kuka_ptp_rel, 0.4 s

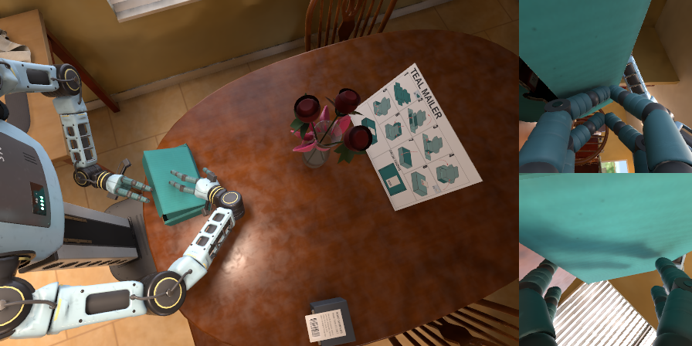R joints 49 22 -83 58 128 -70 -149, 391 8 861, -46 75 -48, -72 0 69, 106, tips 20 -59 132, 19 63 131, -19 64 131, -19 -63 131. L joints 20 34 -114 96 -101 -73 -54, 245 -6 887, 76 -64 9, -7 5 100, 0, tips 18 9 132, 19 -2 129, -19 -7 131, -19 5 131. Torso joints 796. Base. Camera 505 -310 1825, 11 24 -96, 93 -37 1

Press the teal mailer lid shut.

R: PTP_REL {A1 0.11, A2 1.09, A3 -0.41, A4 2.67, A5 -1.75, A6 2.07, A7 0.31}
R: GRIP(93.2)
R: SET_thumb({thumb_x -1.4, thumb_y -3.7, thumb_z -0.4})
L: PTP_REL {A1 0.83, A2 0.76, A3 0.95, A4 1.10, A5 4.06, A6 4.02, A7 -0.78}
L: GRIP(0.6)
L: SET_thumb({thumb_x 0.0, thumb_y 1.5, thumb_z 0.4})
L: SET_index({index_x 0.0, index_y -2.1, index_z 0.3})
